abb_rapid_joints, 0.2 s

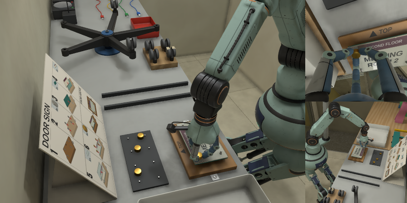R joints -52 27 101 -12 47 168, 286 394 59, -1 -1 -100, -32 -95 1, 17, tips 0 -16 146, 13 9 146, -15 8 146. Torso joints 189. Base. Camera 330 965 724, 14 -76 -64, -98 -19 1
MoveAbsJ [-52.3,26.8,100.8,-11.5,46.9,168.4], vmax, fine, tool0;
g_MoveTo 16.6;
Set_thumb [0.0,-15.9,145.6];
Set_index [13.3,8.5,146.4];
Set_middle [-15.0,8.3,146.2];
Set_torso [188.8];
Set_base [0.0,0.0,0.0];

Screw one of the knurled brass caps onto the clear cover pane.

MoveAbsJ [-52.4,26.6,101.0,-11.5,46.9,166.9], vmax, fine, tool0;
g_MoveTo 2.4;
Set_thumb [0.0,-13.9,144.6];
Set_index [10.3,7.5,144.4];
Set_middle [-12.0,6.3,144.2];
Set_base [-0.2,0.1,0.0];
